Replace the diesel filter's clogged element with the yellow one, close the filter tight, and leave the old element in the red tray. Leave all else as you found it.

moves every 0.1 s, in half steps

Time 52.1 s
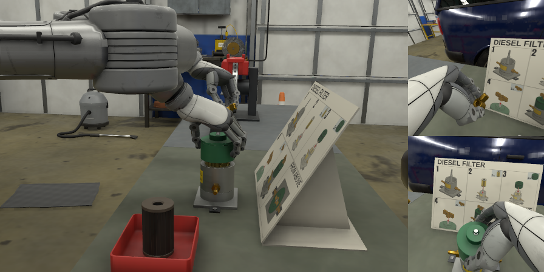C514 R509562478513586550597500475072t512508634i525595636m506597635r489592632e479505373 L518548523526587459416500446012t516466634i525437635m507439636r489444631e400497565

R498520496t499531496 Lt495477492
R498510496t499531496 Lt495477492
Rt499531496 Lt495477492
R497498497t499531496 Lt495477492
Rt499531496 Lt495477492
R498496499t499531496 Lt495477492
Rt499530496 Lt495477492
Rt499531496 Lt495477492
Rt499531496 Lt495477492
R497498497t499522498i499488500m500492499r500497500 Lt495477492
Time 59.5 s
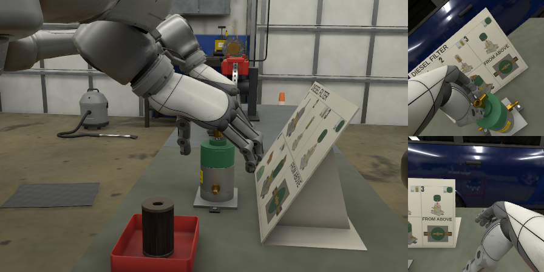C514 R507544404521585548592500461096t510495634i525608635m507607635r489608632e464491304 L510552478500600500401500516017t516468634i525434635m507435636r489442631e430504554

Lt499507500i500492500m500491499r500491500
L498498499t499509500i500487500m499487499r500489499
Lt498510500i499487500m499486499r500485500
Lt498510500i499489500m500488500r500482500
Lt499508500i500493500r500485501
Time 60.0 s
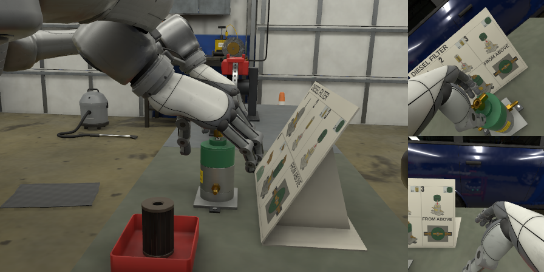C514 R507544404521585548592500461096t510495634i525608635m507607635r489608632e464491304 L510552478500600500401500516047t513481634i525418636m507418635r489421631e430504554

Lt499504500i500496500r500491500
Lt500501500m500499500
Lt500499500
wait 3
L500498500
L505496507
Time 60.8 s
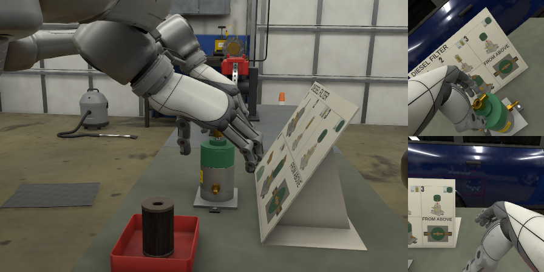C514 R507544404521585548592500461096t510495634i525608635m507607635r489608632e464491304 L510552478500600500401500516051t513483634i525416636m507416635r489416631e430504554

L511496512
L521496515
L531496513500498500500
L542498509500492500500
L547498500501486498500
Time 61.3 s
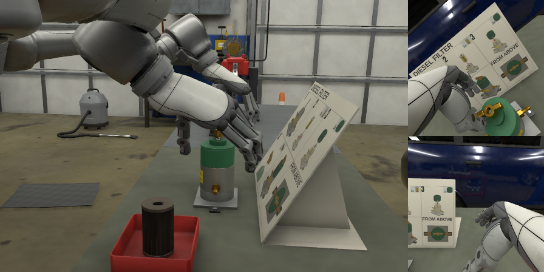C514 R507544404521585548592500461096t510495634i525608635m507607635r489608632e464491304 L517552482499600500401500514053t513485634i525416636m507416635r489416631e432505552

L547498485501482498500
L537498468501480498500t501495500e551508464
L515498455501480498500t501494500
L489498451501478498500t501494500
L463500461501478498500
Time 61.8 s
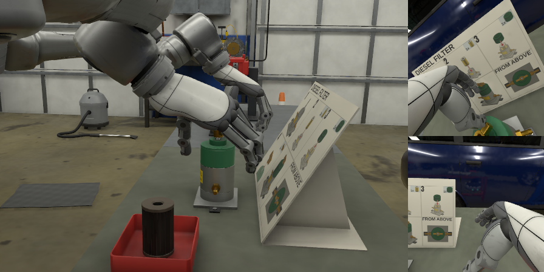C514 R507544404521585548592500461096t510495634i525608635m507607635r489608632e464491304 L523552473500600500400500494047t514479634i525416636m507416635r489416631e443507544

L447498482501478498500
L441500511500478500500t500502500
R497498500 L452500535500480500500t499504500
L473500553499480502500t499505500
L497500560500478503500t499506500
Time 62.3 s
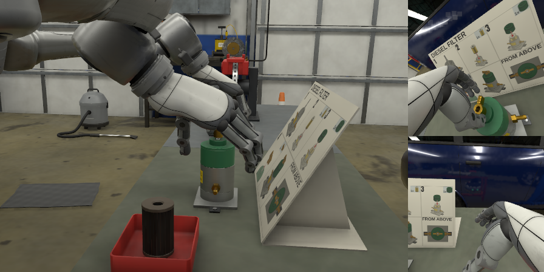C514 R507544403521585548592500461096t510495634i525608635m507607635r489608632e464491304 L513552478501600500403501477048t514480634i525416636m507416635r489416631e438507548

L523498553502478501500
L543498536501480498500t500501500
L550498509501480498500e536504473
L545498483500480500500t501496500e549506460
L528498461501480498500t501495500e554508454
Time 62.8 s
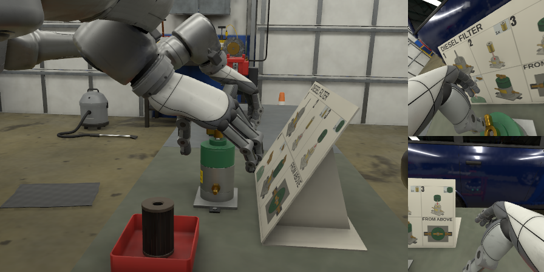C514 R507544404521585548592500461096t510495634i525608635m507607635r489608632e464491304 L523552484500600499410499457054t513486634i525416636m507416635r489416631e442507545

Re500506500 L505500447501478498500t501494500e554510451
L477498449501478498500
L454498464500478500500
L441496489500480500500
L440500515502480501500t499503501
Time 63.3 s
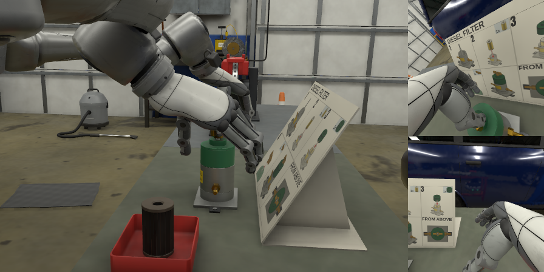C514 R507544404521585548592500461096t510495634i525608635m507607635r489608632e464491304 L515552477501600500420500440046t514478634i525416636m507416635r489416631e449508539

L455500541502480501500t499505501e476482522
L476498556502478501500e472466526
L503498558500478500500t499503500e481474516
L525498548500480500500
L542500525502480501500
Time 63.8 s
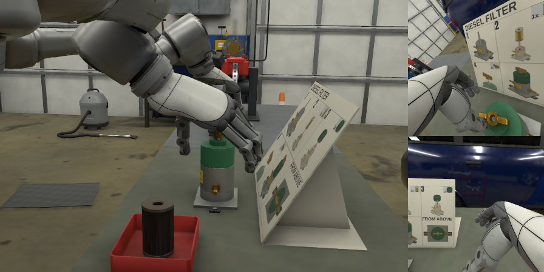C514 R507544404521585548592500461096t510495634i525608635m507607635r489608632e464491304 L514553490500600500433500426056t512488635i525416636m507416635r489416631e444504543

L550498500502480501500t501495499
L539498473500478500500t501494499e547494453
L520498454501478498500t501495499e548474446
L493496447501478498500t500498500e540460450
L468498452501478498500e525458464
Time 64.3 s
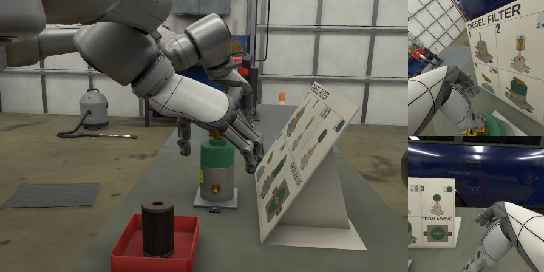C514 R507544404520585548592500461096t510495634i525608635m507607635r489608632e464491304 L521553483500600500447500415047t514479633i525416636m507416635r489416631e453499533

L448496469501480498500e508448481
L437498494500480500500t499504500e493444496
L442498525500478500500t499505500e479442509
L457498545500478503500t499505500e473444514
L482498555500480503500t499503501e476458513
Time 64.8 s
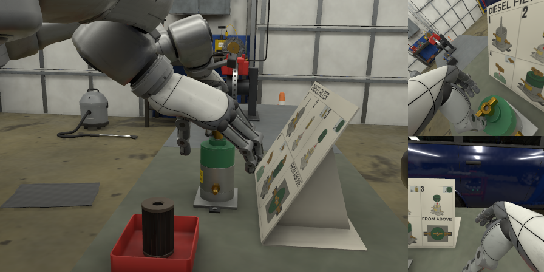C514 R507544403521585548592500461096t510495634i525608635m507607635r489608632e464491304 L507553485500600500466500406053t513485634i525416636m507416635r489416631e451485533

L509498555499480502500e487486510
L532498540500480500500e506500492
L545498517500478500500t501494500e525504474
L544498488500478500500t501493500e538494451
L535498462501478498500t501494499e544482435
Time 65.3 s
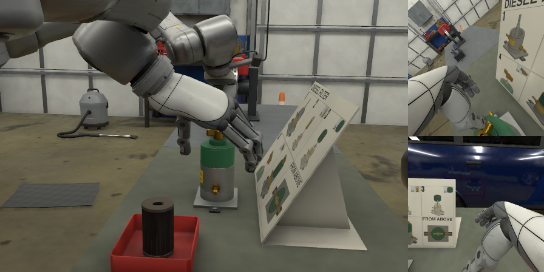C514 R507544404521585548592500461096t510495634i525608635m507607635r489608632e464491304 L516553491500600499485499401049t513481634i525416636m507416635r489416631e452482530

L511498447503480500500e540470431
L485496443501480498500e530466439
L458498454501480498500t499503500e515460455
L441498474500478500500t499505501e500452466
L438498502500478500500t499506501e486456488
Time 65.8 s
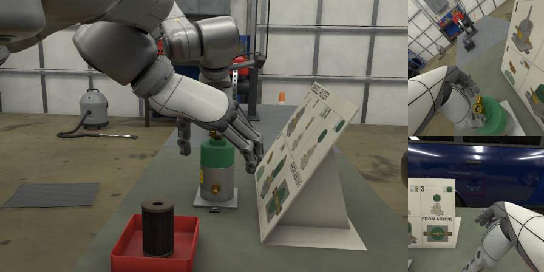C514 R507544404520585548592500461096t510495634i525608635m507607635r489608632e464491304 L509553481501600500504500400048t513481634i525416636m507416635r489416631e456471517

L444498526500480500500t499505500e480476512
L466498547500480503500t500503500e482494524
L489500553500480503500
L512500544499480502500t500497500
L522500529500484500500t501495500
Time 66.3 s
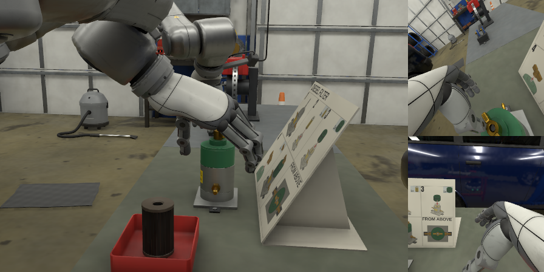C514 R507544404521585548592500461096t510495634i525608635m507607635r489608632e464491304 L504553490500600500521500402056t512488634i525416636m507416635r489416631e452468522

L527498515500488500500t501493500e514506483
L523498504503490500500e516498474
L514498499501494498500t501496500e512498479
hold
Lt500501500
Lt500502500
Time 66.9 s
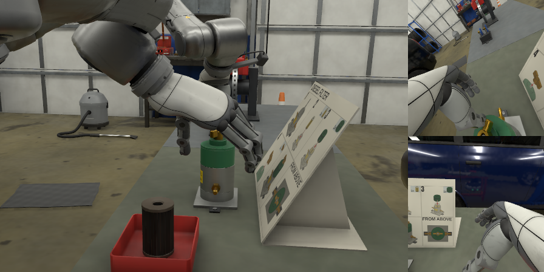C514 R507544404521585548592500461096t510495634i525608635m507607635r489608632e464491304 L508553493500600500527500404047t514479634i525416636m507416635r489416631e453468520

L501494498t500499500i500502500m500502500r500502500
L501474496t501496500i500505500m500505500r500505500e501480483
L502458486i500505500e499462470
L499458455i500505500m500505500r500505500e509460450
L495476428t500501500i500502500m500501500r500504500e521466429
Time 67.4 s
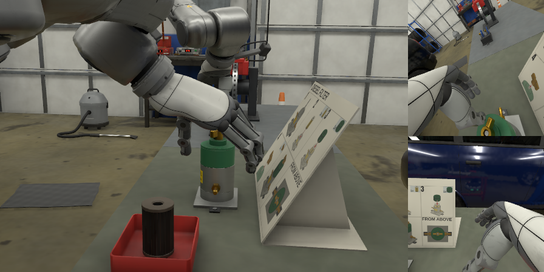C514 R507544404521585548592500461096t510495634i525608635m507607635r489608632e464491304 L509547489500600500528500404038t514475634i525421636m507421635r489421631e453461515

L498500428t500491499i500506499m500502500e527482431
L500520448t500500501i500502500
L499532473t500496500i500503500r500501500
L498532493t501487497i499509499m500506499
L496520502t500501500i501500500m500502500
